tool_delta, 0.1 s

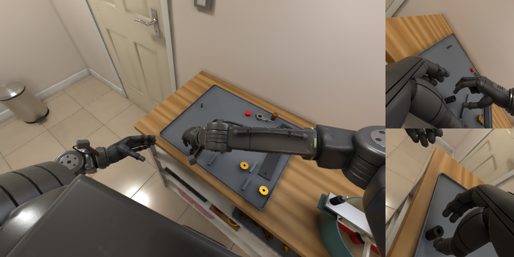R -3 526 298, -1 100 0, -59 0 81, 32, tips 13 17 104, 20 61 105, 5 62 106, -9 33 56, -18 33 50. L -139 460 261, 99 3 -12, -10 -36 -93, 81, tips 13 10 103, 18 -89 104, 3 -90 105, -11 -90 102, -24 -88 86. Base. Camera 586, 0 81 59, 100 0 0

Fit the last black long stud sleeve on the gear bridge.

R497502513502500500501t500500500i500500500r500500500l500500500 B500500500
